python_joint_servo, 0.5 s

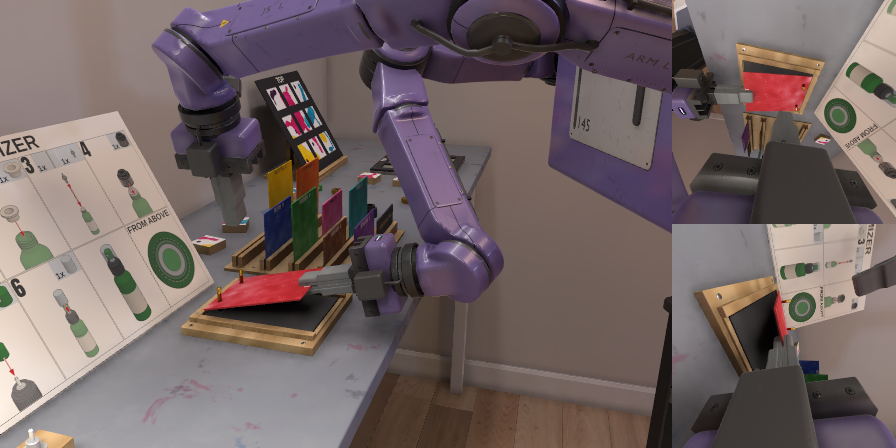R joints 93 -4 47 102 -93 -138 108, 498 -49 920, 88 -41 -25, 22 -10 97, 1. L joints 109 -3 52 47 -5 -88 125, 594 -35 1028, -13 -27 -96, 91 -42 0, 0. Torso joints 789. Base. Camera 553 752 1273, -11 -94 -32, -99 11 -1
right.servo_j([1.631, -0.068, 0.823, 1.780, -1.625, -2.411, 1.877])
right.gripper.move(0.001)
left.servo_j([1.904, -0.046, 0.905, 0.828, -0.095, -1.540, 2.185])
left.gripper.move(0.000)
torso.move(0.789)
base.move(0.000, 0.000, 0.000)

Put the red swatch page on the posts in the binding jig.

right.servo_j([1.624, -0.072, 0.818, 1.771, -1.633, -2.404, 1.874])
right.gripper.move(0.016)
base.move(0.000, 0.000, -0.001)
